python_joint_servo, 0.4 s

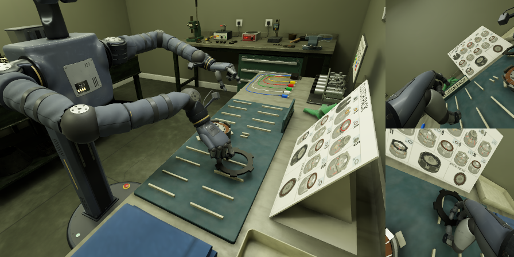R joints 79 6 -90 70 45 -79 92, 648 32 40, 0 11 -99, 94 -35 -4, 6, tips 18 32 106, 21 62 109, 6 44 64, -10 41 57, -21 41 52. L joints 79 91 -92 112 30 -11 58, 563 404 153, 56 -12 -82, -80 17 -57, 47, tips 15 -4 123, 15 -89 124, 6 -44 74, -10 -40 66, -22 -39 60. Torso joints 644. Base. Camera 856 -522 513, -41 75 -52, 89 45 -6
right.servo_j([1.385, 0.101, -1.566, 1.226, 0.790, -1.377, 1.609])
right.gripper.move(0.006)
right.move_thumb(0.018, 0.032, 0.106)
right.move_index(0.021, 0.062, 0.109)
right.move_middle(0.006, 0.044, 0.064)
right.move_ring(-0.010, 0.041, 0.057)
right.move_little(-0.021, 0.041, 0.052)
left.servo_j([1.387, 1.584, -1.614, 1.959, 0.516, -0.196, 1.014])
left.gripper.move(0.047)
left.move_thumb(0.015, -0.004, 0.123)
left.move_index(0.015, -0.089, 0.124)
left.move_middle(0.006, -0.044, 0.074)
left.move_ring(-0.010, -0.040, 0.066)
left.move_little(-0.022, -0.039, 0.060)
torso.move(0.644)
base.move(0.000, 0.000, 0.000)

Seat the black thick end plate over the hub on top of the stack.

right.servo_j([1.389, 0.105, -1.566, 1.244, 0.786, -1.380, 1.607])
right.gripper.move(0.000)
right.move_thumb(0.020, 0.045, 0.099)
right.move_index(0.022, 0.045, 0.098)
right.move_middle(0.006, 0.046, 0.063)
right.move_ring(-0.010, 0.042, 0.057)
right.move_little(-0.021, 0.042, 0.051)
left.servo_j([1.388, 1.586, -1.614, 1.960, 0.513, -0.196, 1.016])
left.move_little(-0.021, -0.039, 0.060)
